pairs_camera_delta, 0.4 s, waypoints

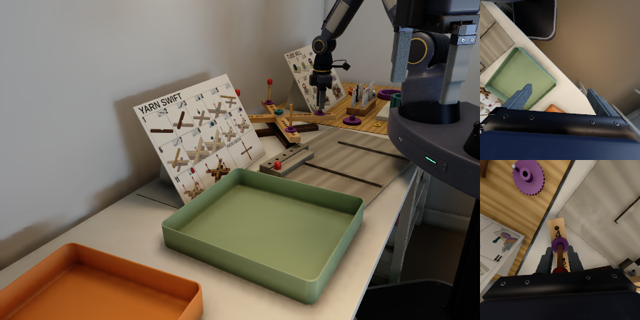R 310 -214 1461, 3 91 42, 6 42 -91, 28. L 254 -107 530, 3 90 42, 16 41 -90, 110. Base. Camera 540, -3 -91 -42

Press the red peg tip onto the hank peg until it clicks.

R: position x=+1 y=+15 z=+6 rotation rx=+0.0 ry=-0.1 rz=+0.1 | L: position x=+0 y=+0 z=-1 | base forward=+0 left=+0 turn_left=+0.0
